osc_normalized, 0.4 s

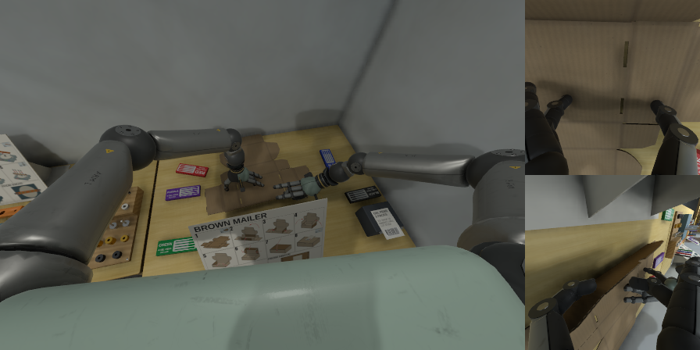R 442 -155 847, -4 73 -68, -10 67 73, 43, tips 0 -31 129, 23 101 131, 0 30 130, -23 101 131. L 546 56 798, 0 0 -100, -12 99 0, 116, tips 0 67 144, 23 -102 129, 0 -67 145, -23 -103 129. Base. Head -6 57. Camera 122 -9 1538, 54 -5 -84, -10 -100 0

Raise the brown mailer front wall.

[0.011, -0.182, -0.051, 0.045, -0.055, -0.065, 0.30, 0.000, -0.006, 0.002, 0.000, 0.000, 0.000, 0.000, 0.000, 0.000, 0.000, 0.000, 0.000, 0.000, -0.002, 0.000, 0.000, 0.000, 0.000, -0.61, 0.000, -0.009, 0.005, 0.000, 0.000, 0.000, 0.000, 0.019, 0.006, 0.000, 0.000, 0.000, 0.000, 0.000, 0.000, 0.000, 0.000]
